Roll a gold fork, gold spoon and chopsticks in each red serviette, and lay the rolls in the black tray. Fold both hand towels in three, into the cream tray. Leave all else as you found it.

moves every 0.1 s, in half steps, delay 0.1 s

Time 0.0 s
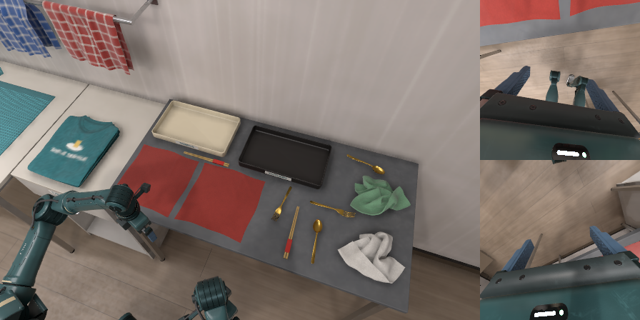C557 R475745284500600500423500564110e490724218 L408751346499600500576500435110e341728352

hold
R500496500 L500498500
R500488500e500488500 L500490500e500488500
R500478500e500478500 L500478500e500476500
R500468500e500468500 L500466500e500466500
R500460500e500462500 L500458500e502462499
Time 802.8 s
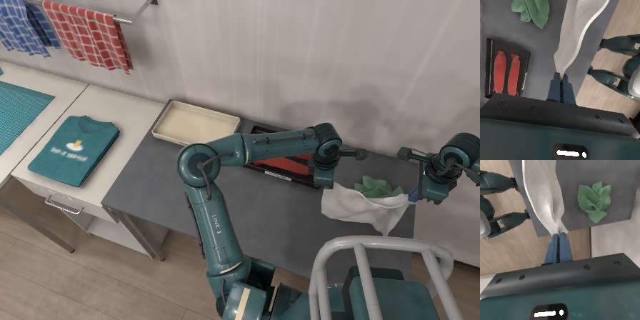C557 R604693343497600501531500595002e652645283 L553702359518598499474504404003e471638336

R503520501498500494500 L485482512501506525500
R503518501 L487486510502506521500
hold
hold
hold
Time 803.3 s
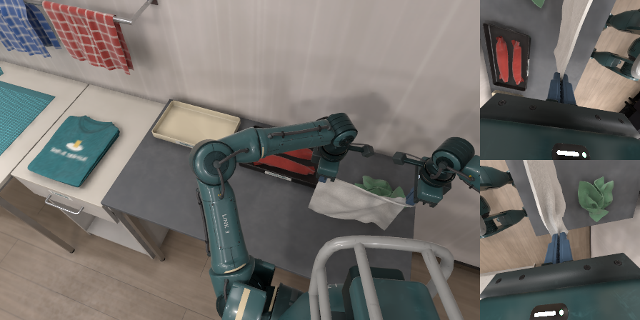C557 R605697343500600500531500595002e652646284 L550698361500600500469500405003e479635336

hold
hold
L498500501
R502500499 L496500501
R504500499 L496500501
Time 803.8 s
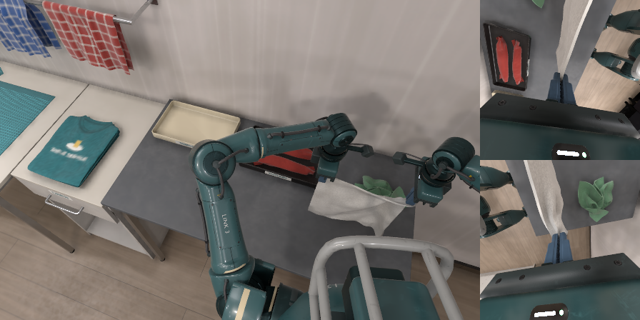C557 R605697343500600500531500595002e652646284 L549698361501600500469500405003e478635336

L496500501
R502500499 L498500501501502502500
hold
hold
R502500499 L498500501
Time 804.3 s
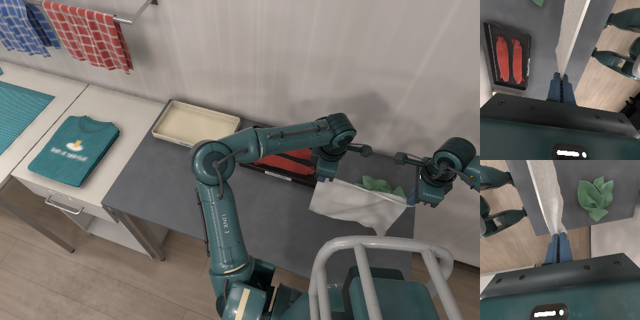C557 R605697343500600500531500595002e652647284 L549698362500600500469500405003e478635336

R504500499
L496500501
R504500500
hold
L498500501
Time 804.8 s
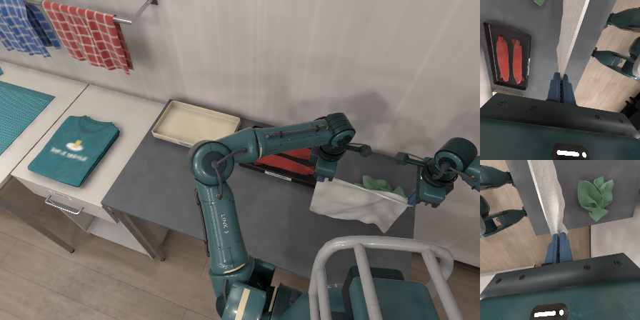C557 R606697343499600500531500595002e653647284 L548698362500600500469500405003e478635336

hold
hold
R502500499
R504500499499500498500 L496500500
R506500498 L494500500
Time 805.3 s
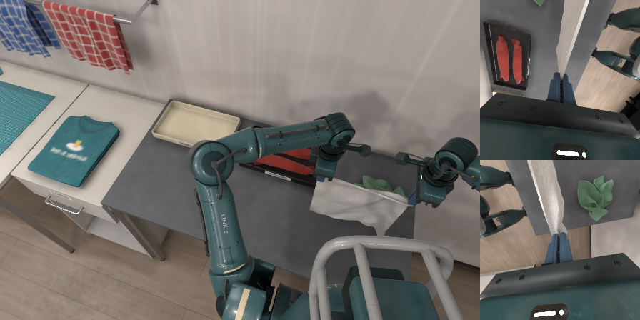C557 R606697343499600500531500595002e653647284 L548698362500600500469500405003e477635336

L494500502
hold
hold
hold
hold
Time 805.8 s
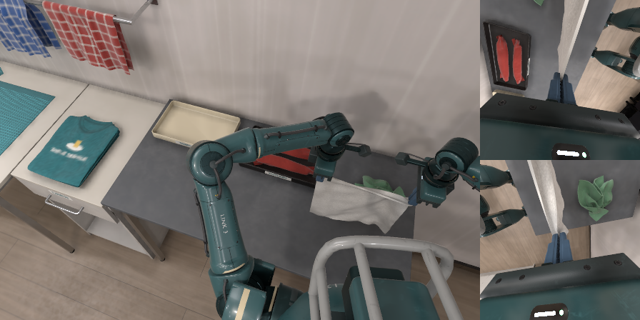C557 R606697343499600500531500595002e653647284 L548698362500600500469500405003e477635336

hold
hold
hold
hold
hold
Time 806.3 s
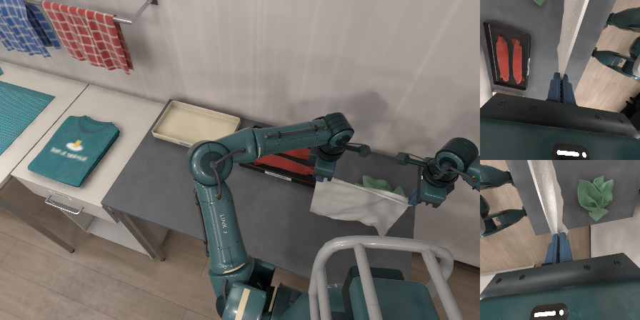C557 R606697343499600500531500595002e653647284 L548698362500600500469500405003e477635336

hold
hold
hold
hold
hold
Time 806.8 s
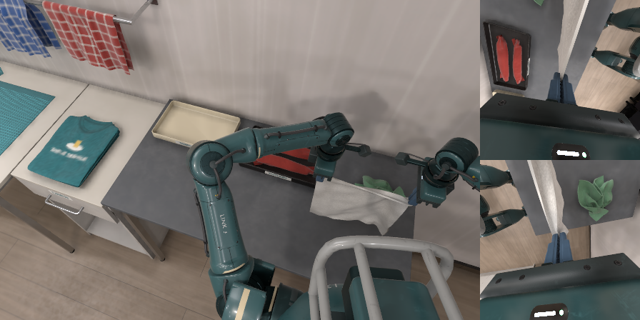C557 R606697343499600500531500595002e653647284 L548698362500600500469500405003e477635336

hold
hold
hold
hold
hold
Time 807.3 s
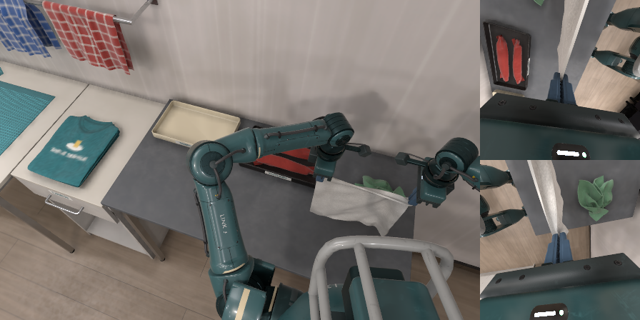C557 R606697343499600500531500595002e653647284 L548698362500600500469500405003e477635336

hold
hold
hold
hold
B500502500
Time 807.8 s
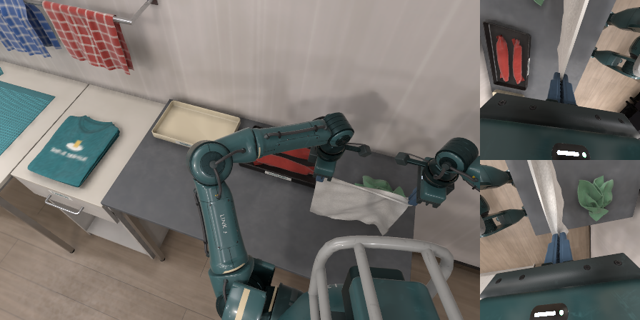C557 R606697343499600500531500595002e653647284 L548698362500600500469500405003e477635336

B500504500
R504500499 B501506500
B501509500
B502512500
B502514500
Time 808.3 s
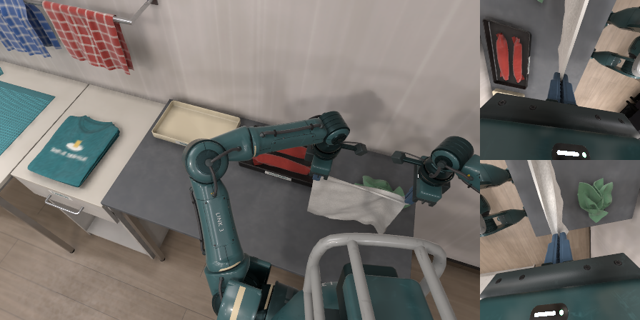C557 R604697344499600500531500595002e651647285 L545698363500600500469500405003e475635337

B502516500
B502518500
B502521500
B503523500
B503525500
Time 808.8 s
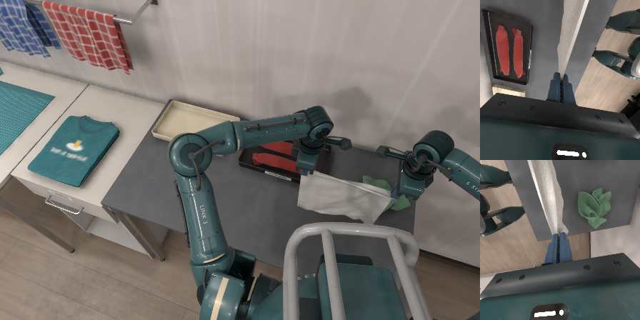C557 R595697349499600500531500595002e642647289 L536698368500600500469500405003e466635341

B503527500
B503529500
B504531500
B504533499
B504534499
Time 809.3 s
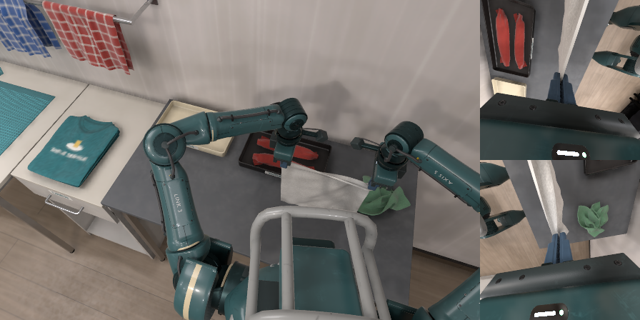C557 R580697356499600500531500595002e629647295 L522698374501600500469501405003e452635347

B504534500
B504536500
B504538500
B505539500
B505539500
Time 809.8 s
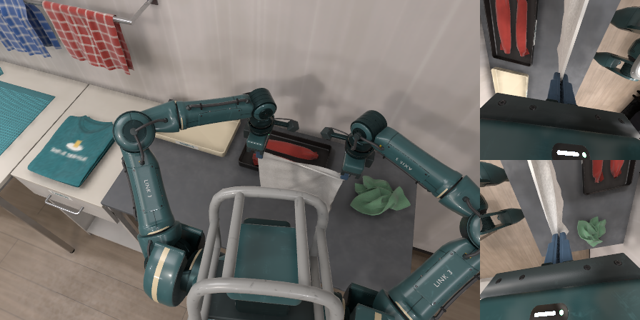C557 R560697365499600500531500595002e607647306 L502698384501600500469500405003e431635358

B505539500
B504539500
B504540500
B505540500
B505539500
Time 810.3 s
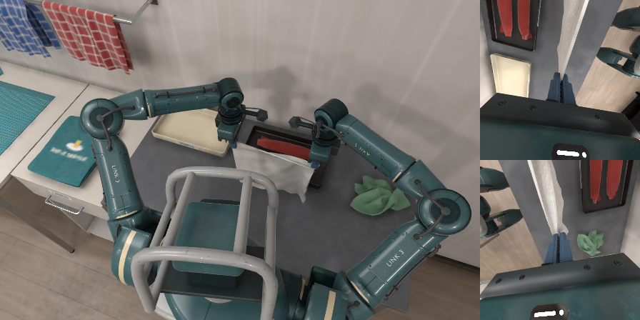C557 R541697374499600500531500595002e587647315 L482698394501600500469501405003e411635367

B505539499
B504539499
B504538500
B504537500
B505536500
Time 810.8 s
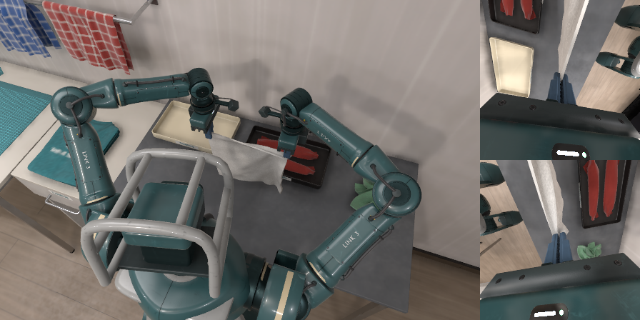C557 R523697383499600500531500595002e572647322 L465698402501600500468501405003e396635375

B505535500
B504534500
B503532500
B503531500
B504529500
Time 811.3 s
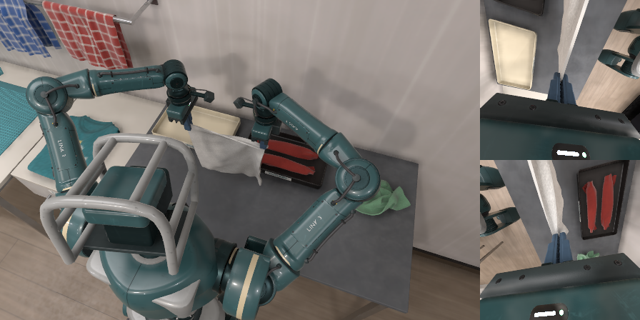C557 R505697392499600500531500595002e552647332 L447698411501600500468501405003e376635385

B504527500
B503525500
B502523500
B502521500
B502519500
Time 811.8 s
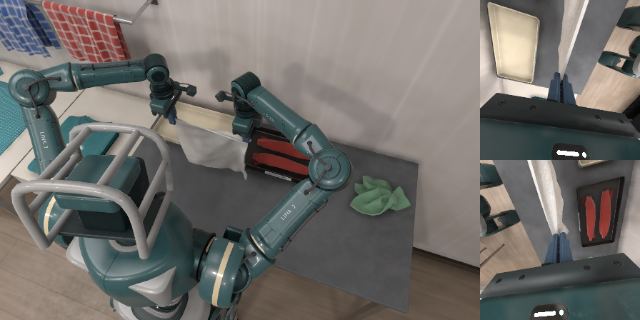C557 R494697397499600500531500595002e542647337 L435698416501600500468500405003e366635390

B502516500
B502514500
B502511500
B501509500
B500506500
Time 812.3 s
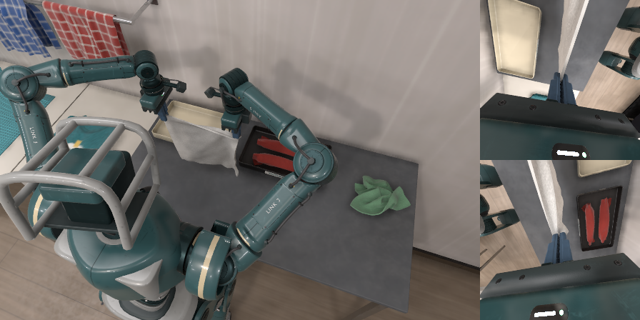C557 R487697401499600500531500595002e534647341 L428698420501600500468500405003e358635394

B500503500
hold
B500501500
B500502499
B501503500
